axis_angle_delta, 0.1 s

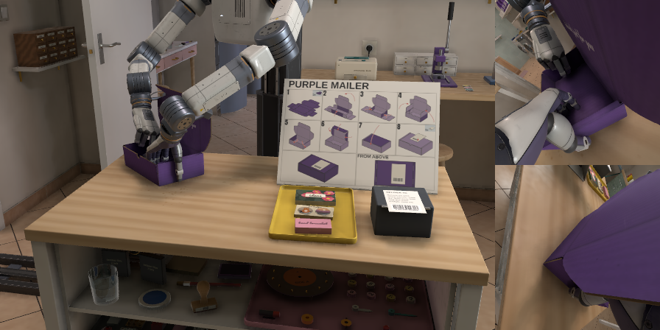R 525 16 25, 27 -14 -95, 10 99 -12, 9, tips 17 37 125, 23 62 124, 6 61 123, -10 43 52, -22 42 51. L 555 198 18, -7 4 -100, 9 100 4, 60, tips 15 -10 125, 20 -80 125, 3 -91 123, -12 -82 122, -28 -83 109. Base. Camera 1351 1331 541, -65 -68 -34, -72 70 -1

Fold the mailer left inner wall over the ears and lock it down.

right position: 0.5 0.2 -0.4; rotation: -0.04 1.00 0.00 0.7; gripper: 0.0; thumb: 0.1 1.6 -0.6; index: -0.1 0.0 0.0; middle: 0.0 0.0 0.0; ring: 0.0 0.1 0.4; little: 0.1 -0.1 0.1
left position: 0.5 0.1 -0.5; rotation: -0.04 1.00 0.00 0.7; gripper: 5.8; thumb: 0.0 -0.3 0.0; index: 0.1 -0.3 0.1; middle: 0.1 0.3 0.3; ring: 0.0 0.0 0.0; little: 0.0 0.0 0.0
base: 0.0 0.0 0.0
